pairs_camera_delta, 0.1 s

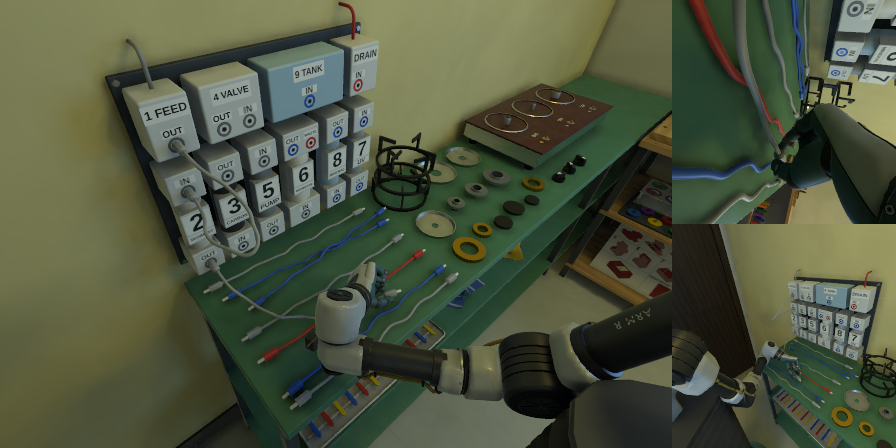R 108 154 804, 74 31 59, -30 -64 71, 3, tips 15 34 124, 16 60 125, 7 45 62, -10 43 56, -22 42 51. Base. Camera 1481, 1 -74 -67

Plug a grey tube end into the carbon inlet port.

position x=-13 y=-28 z=-20 rotation rx=-2.0 ry=-4.4 rz=-3.4 grip=-3 thumb thumb_x=+1 thumb_y=+13 thumb_z=-4 index index_x=+2 index_y=-13 index_z=-5 middle middle_x=+0 middle_y=+0 middle_z=+0 ring ring_x=+0 ring_y=+1 ring_z=+0 little little_x=+0 little_y=+0 little_z=+0 | base forward=+0 left=+0 turn_left=+0.0
